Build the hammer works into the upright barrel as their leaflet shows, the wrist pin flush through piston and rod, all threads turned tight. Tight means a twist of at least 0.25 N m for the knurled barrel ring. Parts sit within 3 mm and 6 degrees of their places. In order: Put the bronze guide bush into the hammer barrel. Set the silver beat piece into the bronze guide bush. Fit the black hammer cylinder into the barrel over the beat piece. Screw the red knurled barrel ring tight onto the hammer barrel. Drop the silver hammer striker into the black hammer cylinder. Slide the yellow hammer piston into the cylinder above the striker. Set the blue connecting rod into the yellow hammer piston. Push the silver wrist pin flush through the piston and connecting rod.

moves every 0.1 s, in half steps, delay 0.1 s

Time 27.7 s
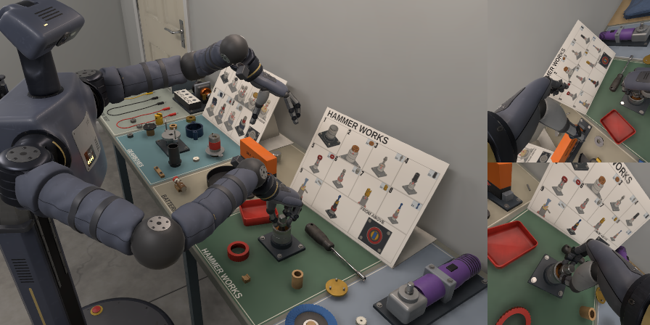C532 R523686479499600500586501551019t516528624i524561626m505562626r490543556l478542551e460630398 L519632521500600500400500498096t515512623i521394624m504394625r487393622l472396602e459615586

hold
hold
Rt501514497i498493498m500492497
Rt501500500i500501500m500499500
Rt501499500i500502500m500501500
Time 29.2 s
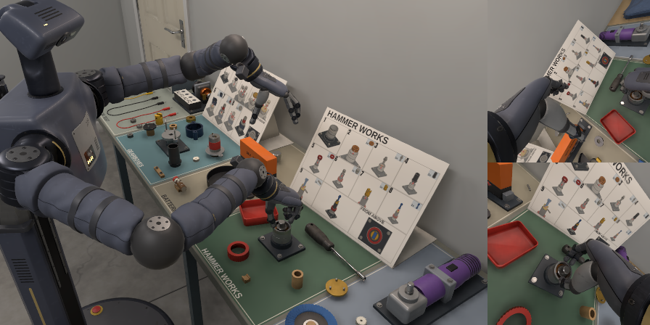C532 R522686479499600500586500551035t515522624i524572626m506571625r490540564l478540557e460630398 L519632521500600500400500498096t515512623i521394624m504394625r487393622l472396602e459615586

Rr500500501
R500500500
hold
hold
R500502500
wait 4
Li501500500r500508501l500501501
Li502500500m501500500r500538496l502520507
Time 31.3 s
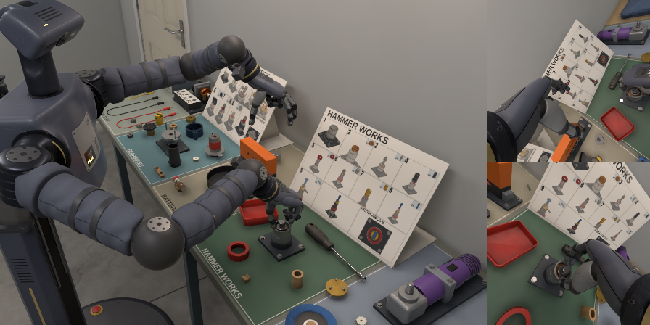C532 R523686479499600500586500551035t515522624i523572626m506571625r490540566l479539560e460630398 L516633523500600500400500502086t515505624i523405626m506401625r490460566l478461560e457617590

R498486500 L420538564500534500500t500487500i500512500m500512500
R498462498 L416540564500534500500t500489500i500505500m500512500
R494438491 L416538564500536502500t500495500i500504500m500505500
R488424480 L416538564500536502500t500497500i500502500m500504500
R477424462e481456461 L416538564498536502500t501488499i499508500m500506499r500499499l501500499
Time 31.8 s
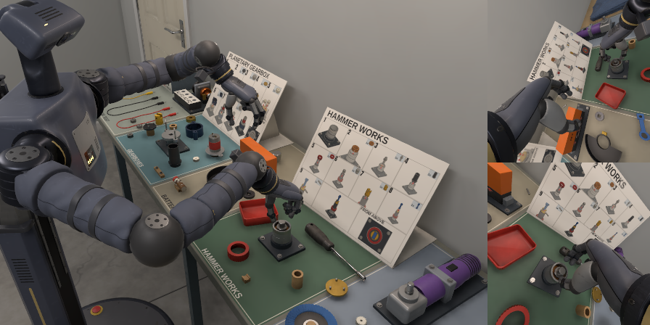C532 R522679478500600500586500551035t515522624i523572626m506571625r490540566l479539560e460627396 L495643539500600501405500532054t515488624i524418625m506419625r490460566l478461560e437625613

R465432445e468462447 L414540565498536502500t500498500i500501500m500502500r500499500l501500500e368492569
R455450431 L416538564500536500500
R449468422 L416538562500534500500
R449488420 L416540562500534502500
R453500423 L418538564500536502500t500501500
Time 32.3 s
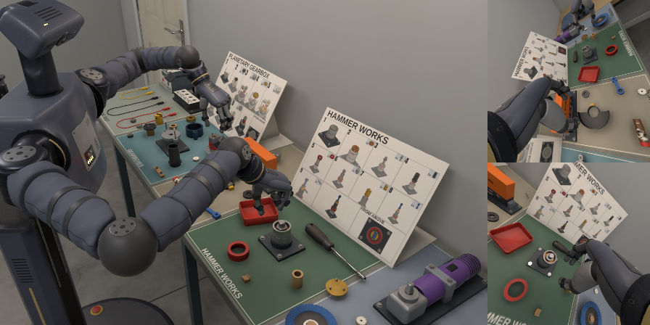C532 R513664463500600500586500551035t515522624i523572626m506571625r490540566l479539560e450620382 L473653556501600500421500561048t515485624i524421625m506421625r490459566l479461560e402623629

R459508434 L419538566500536500500
R468508449498500500500 L419540566500536500500
R480506467 L417540566500536500500e395454481
R491502485 L419540566500536500500
L422544563500536500500
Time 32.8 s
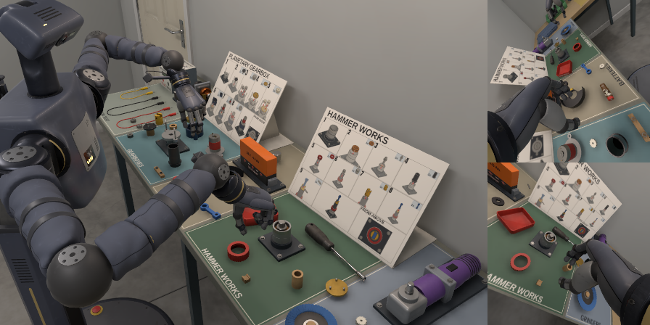C532 R503664447500600499586500551035t515522624i523572626m506571625r490540566l479539560e436621369 L448665575501600500447501585050t515485624i524421625m506421625r490459566l479461560e364607628

L429552558500536502500
L447554542500532502500
L470554524502524500500
L488542510502516500500
L496522503
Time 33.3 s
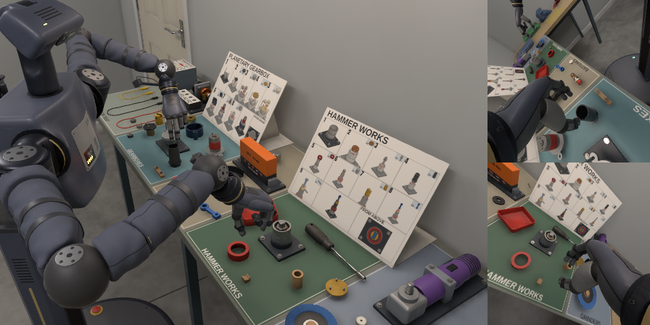C532 R502664447500600499586500551035t515522624i523572626m506571625r490540566l479539560e436621369 L435677586500600500469501595050t515485624i524421625m506421625r490459566l479461560e357605625

hold
R500500500
hold
hold
L500518498
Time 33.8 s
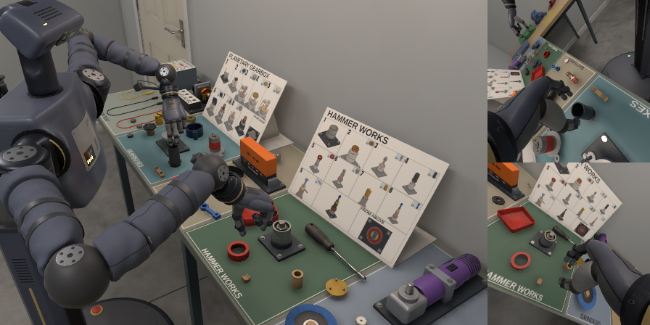C532 R503664447500600499586500551035t515522624i523572626m506571625r490540566l479539560e436621369 L434680586500600500472500596050t515485624i524421625m506421625r490459566l479461560e358605626

L500538498500500502500
L500548498
L500548500
L500542500
L500532500
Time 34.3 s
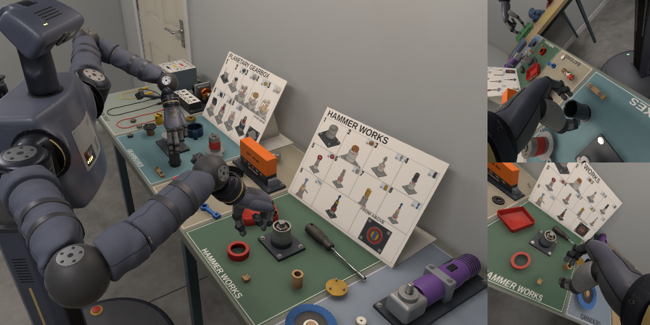C532 R503665447500600499586501551035t515522624i523572626m506571625r490540566l479539560e436621369 L434689586499600500473500596050t515485624i524421625m506421625r490459566l479461560e362607627

L500518500
hold
hold
Lt500496500i500504500m500504500
Lt500495500i500505500m500505500
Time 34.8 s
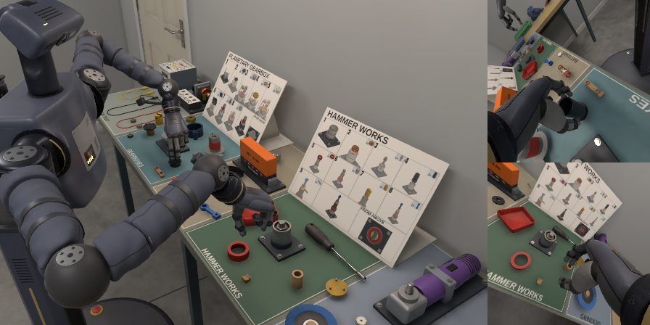C532 R503665447500600499586501551035t515522624i523572626m506571625r490540566l479539560e436621369 L434693586499600500473500596048t515485624i524422625m506422625r490459566l479461560e364608628

Lt500495500i500505500m500505500
Lt500501500i500505500m500505500
Lt500501500i500505500m500505500
Li500505500m500505500
Li500505500m501505500
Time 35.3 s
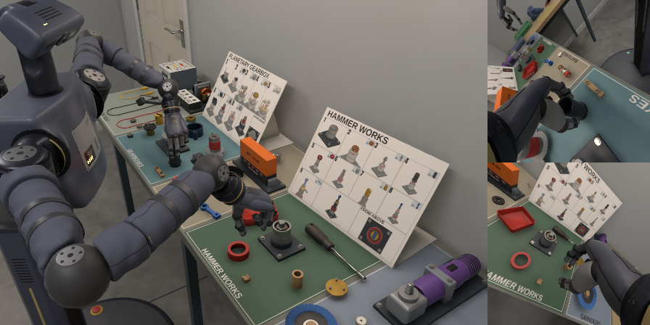C532 R503665447500600499586501551035t515522624i523572626m506571625r490540566l479539560e436621369 L434693586499600500472500596038t515483625i524429625m506430625r490459566l479461560e364608628

Li500505500m501500500
Li500503500
Lt501488498i499504499m499505498r500500499l500500499
Lt501477495i499509497m499511496r500500497l500500497
Lt501481497i499507498m500508498
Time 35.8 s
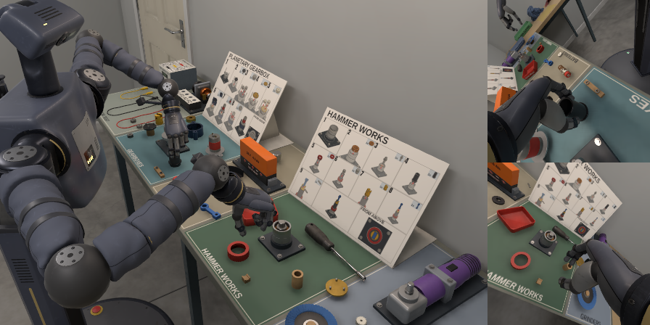C532 R503665447500600499586501551035t515522624i523572626m506571625r490540566l479539560e436621369 L434693586499600500473500596034t515482624i524433626m506432625r490459566l479461559e364608628

Lt501481496i499508497m500508497r500500497l501500497
Lt502479496i498509497m500509497r500500497
Lt502479495i498510497l500500498
Lm500510496r500500497l500500498
Lt502478495l500500498
L500494500i499511497m499511496r500500497l500499498
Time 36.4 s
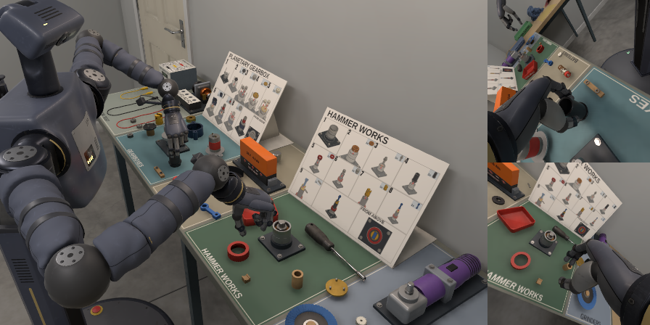C532 R503665447500600499586501551035t515522624i523572626m506571625r490540566l479539560e436621369 L434693586500600500472500596033t515481624i524433625m507433625r491460560l479460554e364608628

L500472500t502477494l500499498
L500442500t502476494r499499498l500499498
L500416500i498512497m500511496
L499400496t502474493i498513496m500512495l500499499
L508396486t502472492i498514496m500513495r500499499e478502492
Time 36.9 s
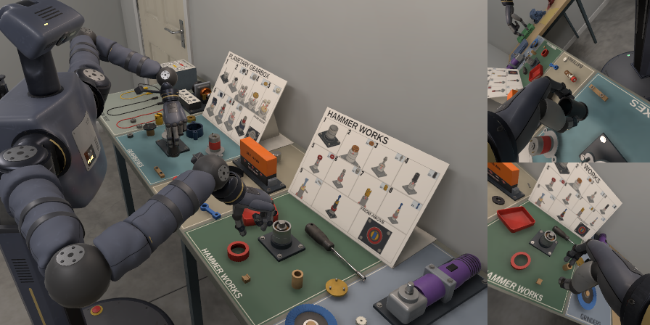C532 R503665447500600499586501551035t515522624i523572626m506571625r490540566l479539560e436621369 L434680586500600500472500596032t515480624i524433625m506433625r490459557l478459552e360605626

Re500494498 L522404474
L542428452r500498499
L559454432
L567478420
L568492416
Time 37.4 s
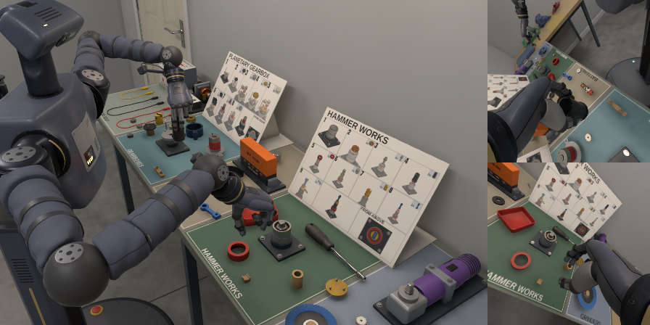C532 R503664448500600499586500551035t515522624i523572626m506571625r490540566l479539560e436620369 L444661574499600501473499596032t515480624i524433625m506433625r490457556l478458551e366609628

L567498414
L568498416
L568498416
L568498416e625546475
L569498414e622536465
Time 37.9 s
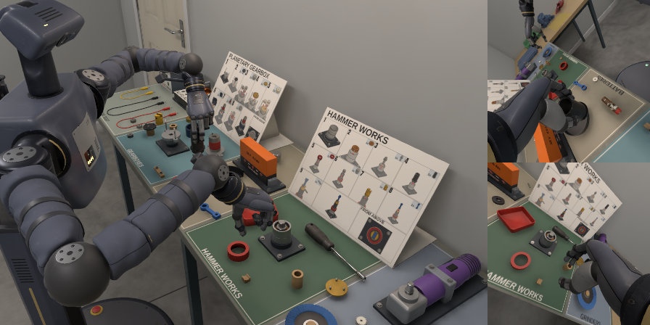C532 R503664448500600499586501551035t515522624i523572626m506571625r490540566l479539560e436620369 L464661550499600500473499596032t515480624i524433625m506433625r490457556l478458551e405626628

L568498416e618530454
L568498416e610526447
L568498416e603516440
L566498417
L566498417
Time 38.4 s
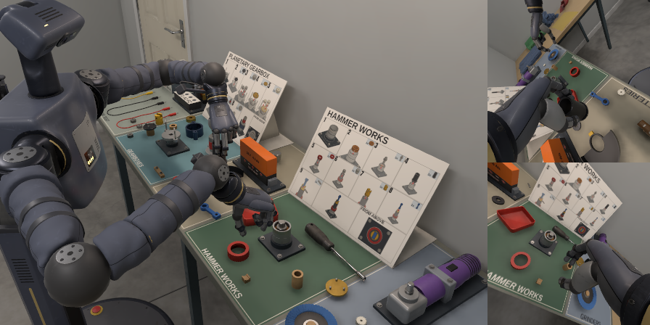C532 R503665447500600499586501551035t515522624i523572626m506571625r490540566l479539560e436620369 L483661527499600500473499596032t515480624i524433625m506433625r490457556l478458551e435632614

L568498418
L568498418
L568498418
L568498416
L568498416
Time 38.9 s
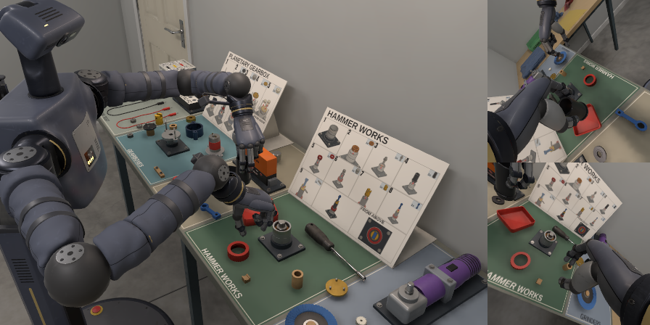C532 R503665447500600499586501551035t515522624i523572626m506571625r490540566l479539560e436620369 L501661505499600501472499596032t515480624i524433625m506433625r490457556l478458551e454633592

L568498418
L568500418e542488407
L569502420e535486404
L562518427e526492410
L550536442t504473492e516504424
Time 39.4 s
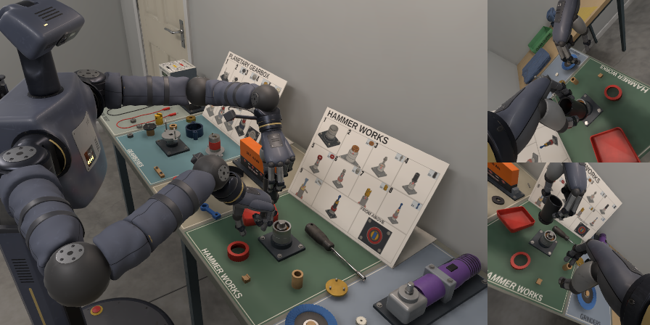C532 R503665447500600499586501551035t515522624i523572626m506571625r490540566l479539560e436620369 L517662485499600501473499596032t515480624i524433625m506433625r490457556l478458551e464630571

L532548466e506514454
L514548489
L504530501
hold
Li497515495
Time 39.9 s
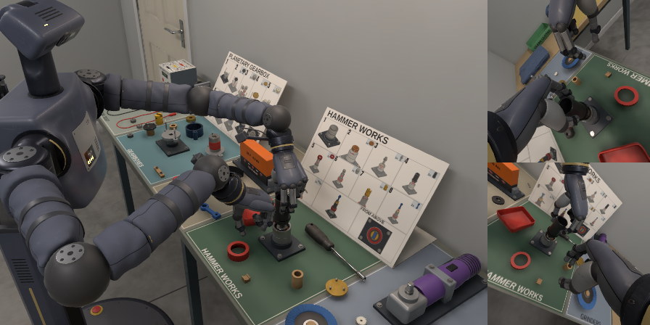C532 R503665448500600499586501551035t515522624i523572626m506571625r490540566l479539560e436620369 L523672478499600500472499596032t516480624i524433625m506433625r490457556l478458551e466633559

L498498500
L498502500
L498516502
L500530502
L500534500
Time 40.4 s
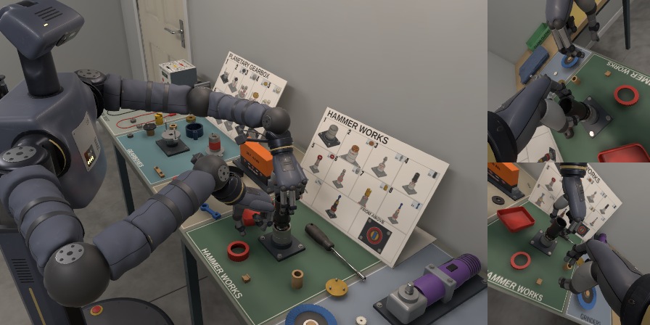C532 R503665447500600499586501551035t515522624i523572626m506571625r490540566l479539560e436620369 L523674478500600500473500596032t516480624i524433625m506433625r490457556l478458551e466634560

L498526498
L498520502t501473492
hold
hold
hold
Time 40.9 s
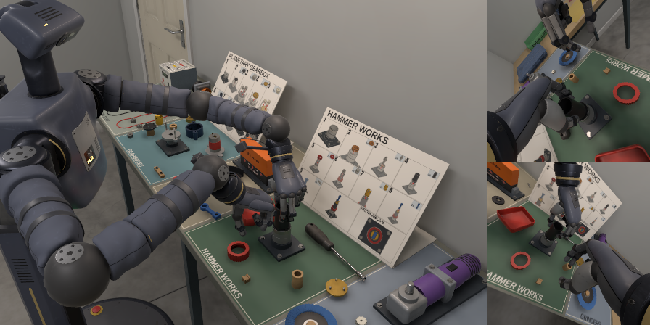C532 R503665447500600499586501551035t515522624i523572626m506571625r490540566l479539560e436620369 L523679478500600500472500596032t515480624i524433625m506433625r490457556l478458551e465637560

Lt501479495i498511497m500510496
L500498500t500493499i499504499m500503499
Lt500501500i500499500m500499500
Lt500502500i500498500m500498500
Lt500503500i500497500m500497500
Lt500503500i500496500m500496500
Lt500504500i500492500m500492500r500502504l500500503
Lt500501500m500494500r500501503l500501503
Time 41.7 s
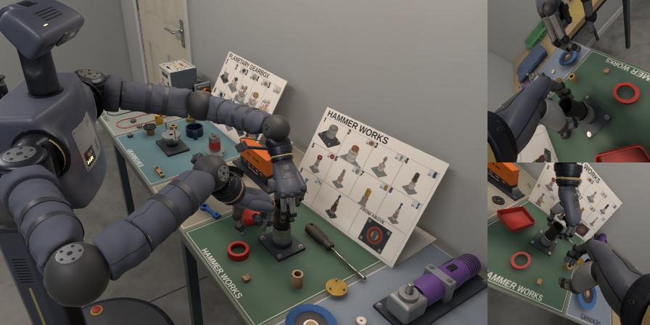C532 R503665447500600499586501551035t515522624i523572626m506571625r490540566l479539560e436620369 L523679478500600500472500596042t515484624i523428625m506428625r490457556l478458551e465637559

Rt499496501i500506501m500503501r500500501 Lr500502507l501502506
Rt499485502i500517502m500512502r499499516l501498506 Lt500499500r500501505l500501503
Rt500474500i498524500m499524501r498512541l500502528 Lt500499500r500500504l500500503
Rt500473497i498522498m498528499r497547552l496527546 Lr500500502l500500502
Rt500481497i498517497m498522498r498560536l493557537 Lr500500502
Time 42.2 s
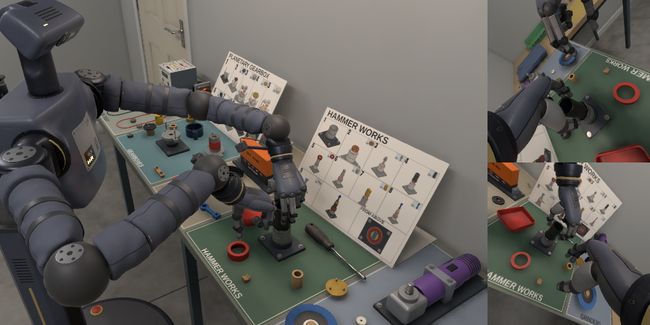C532 R503665447500600499586501551065t515507626i523589627m506584627r489539587l480536571e436620369 L523679478500600500472500596047t515485624i523422625m506423625r490459564l478460557e465637559

Rr499550511l494558513
Rr500523499 Ll501500501
Rr500510498l499513494
R497502505t500509501i500496501m500495500r500496499l500498501 L498492502l500501501
R489508527t500516501i500488501m500488500r500489500l500494503 L498470502
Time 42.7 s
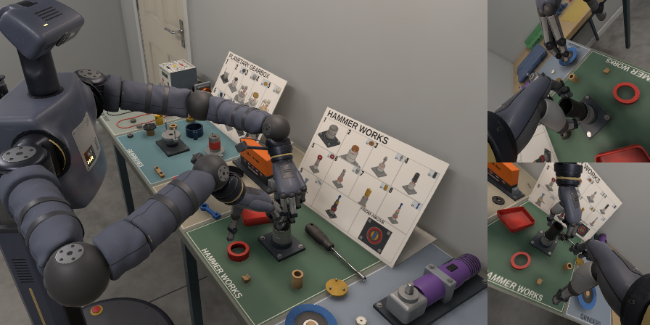C532 R503665447500600499586501551096t515488623i521606624m504606625r487604622l473600605e436620369 L523679478500600500472500596047t515484624i523422625m506423625r490459566l479460559e465637559

R477514551i500487501m500488500r500488500l500495502 L498444509
R469522573t500505500i500490500m500489500r500495500l500497501 L491428528
R465532584t500502500i500496500m500495500r500496500l500497501 L482428554
R468554579t500505500i500499500m500499500 L474446578e486476578
R475574562t500501500i500499500m500499500 L469466593500502500500
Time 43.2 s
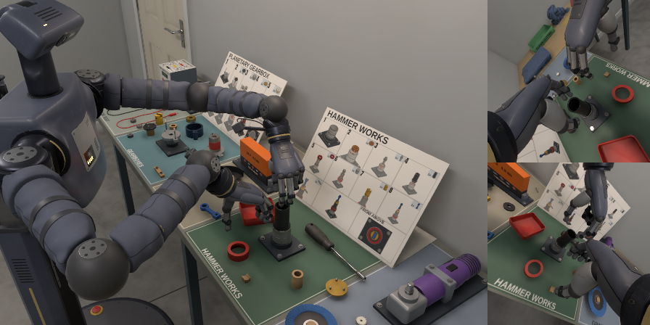C532 R497669461500600499586501551073t515503624i521590626m504591625r487592622l473591609e443622375 L521665484500600500472500596047t515484624i523422625m506423625r490459566l478461560e465632566

R483586538 L466482600
R490588520e506544513 L465488598
R495574507e502534510 L463492598
R498554502e499524504 L464496600
R500528500 L464500602
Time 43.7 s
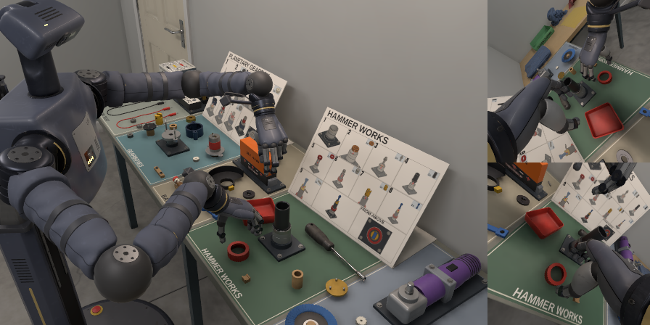C532 R493692471500600499586501551071t515504624i521589626m504590625r487590622l473589609e448634382 L511659512500600500473500596047t515484624i523422625m506423625r490459566l478461560e453631594

R500510500 L466504602
L467508596
L469510587
L474512570
L483510550
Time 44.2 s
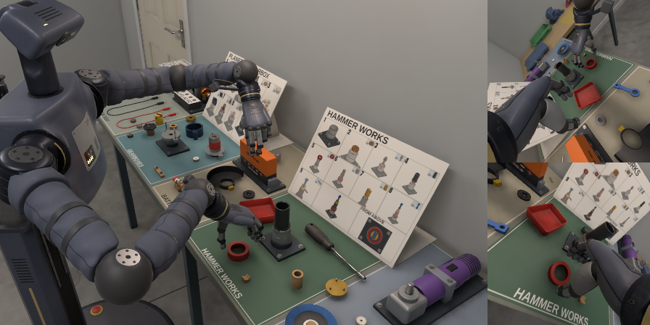C532 R493694471500600499586501551071t515504624i521589626m504590625r487590622l473589609e448635382 L503660536500600500473500596047t515484624i523422625m506423625r490459566l478461560e441633608

L491504526
hold
hold
hold
R500518500502500500500
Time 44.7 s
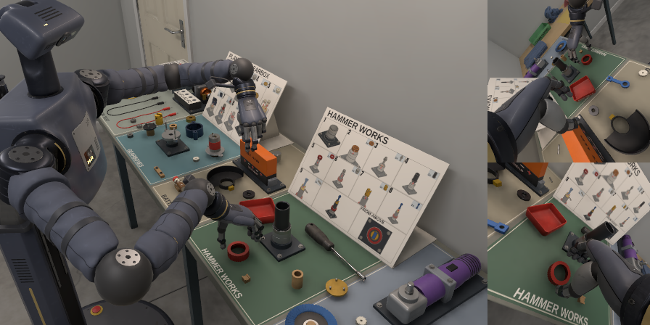C532 R493694471500600499586501551071t515504624i521589626m504590625r487590622l473589609e448635382 L500662543500600500473500596047t515484624i523422625m506423625r490459566l478461560e436633612

R500536498
R500542498
R500532500
R500518500 L500500500
R500506500
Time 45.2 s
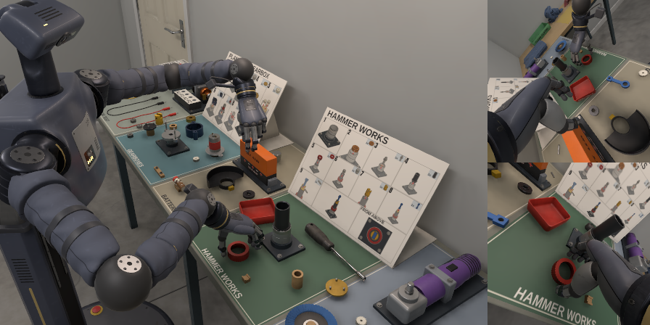C532 R493702471500600500586500551071t515504624i521589626m504590625r487590622l473589609e447639382 L500662542500600500473500596047t515484624i523422625m506423625r490459566l478461560e436633612

hold
Rt500505500i500497500m500496500r500496500l499498500
Ri500496500m500495500r500495500l499497500
Rt500505500i500496500m500495500r500495500l499498500
Rt500505500i500496500m500495500r500495500l499501499
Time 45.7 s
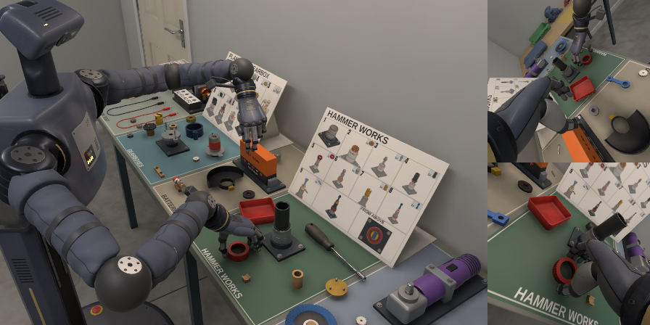C532 R493702471500600500586500551063t515508624i521586626m504586625r487586622l473583611e447639382 L500662542500600500473500596047t515484624i523422625m506423625r490459566l478461560e436633612

Rt500505500i500496500m500495500r500495500l499503498 L500500500
Rt500504500i500496500m500495500r500495500l499504498
Rt500499500i500495500m500498500r500495500l499508498
Rt500501500i500500499m500499500r500496500
Rt501513499i500496499m500497499
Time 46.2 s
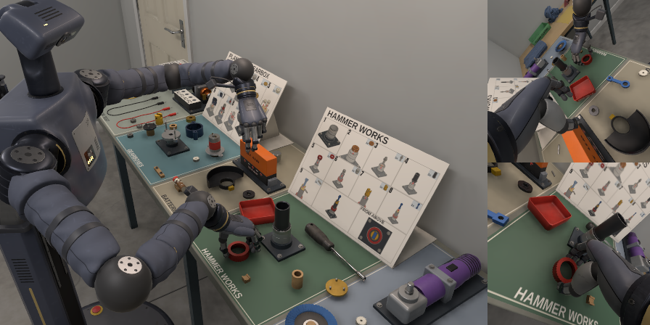C532 R493702471500600500586500551056t515510624i521581626m504581626r487578622l472586610e447639382 L500662543500600500473500596047t515484624i523422625m506423625r490459566l478461560e436633612

Rt502524497i500491499m500495499
Rt502530494i500486499m500492498
Ri500485498m500491498l501499500
Rt501528494i499482498m500488498r500498500
hold
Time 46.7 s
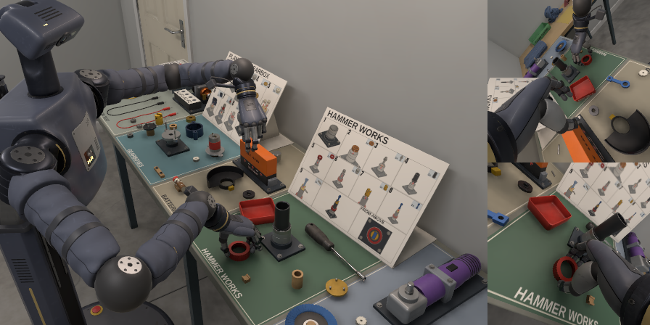C532 R493702471500600500586500551052t515515624i521582625m504582625r487577622l473589609e447639382 L500662542500600500473500596047t515484624i523422625m506423625r490459566l478461560e436633612

Rl500499500
R500496500
R500474500
R500448500500498498500l500498500
R500424500500494498500e504454491
R500408500500490500500
